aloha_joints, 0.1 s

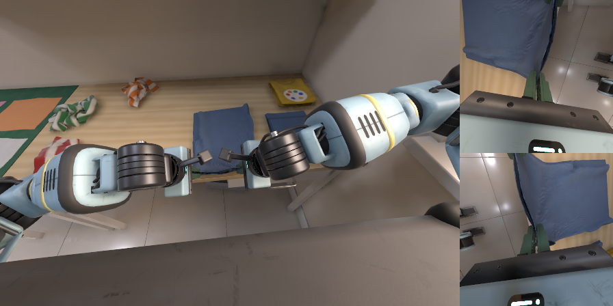R joints 122 34 -108 134 53 -68 16, 414 -63 895, 40 26 -88, 91 0 42, 6. L joints 86 36 -71 135 47 -92 -4, 412 72 895, 40 -26 -88, -91 0 -41, 5. Torso joints 406. Base. Head -6 54. Camera 186 -7 1301, 58 -6 -81, -10 -100 0
[1.493, 0.622, -1.245, 2.361, 0.823, -1.601, -0.075, 0.05, 2.121, 0.592, -1.882, 2.342, 0.934, -1.181, 0.284, 0.05, 0.406, 0.000, 0.000, 0.000, -0.100, 0.949]

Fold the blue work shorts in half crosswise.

[1.538, 0.599, -1.175, 2.345, 1.010, -1.660, -0.058, 0.00, 2.177, 0.611, -1.826, 2.331, 1.152, -1.164, 0.210, 0.06, 0.406, 0.000, 0.000, 0.000, -0.099, 0.949]
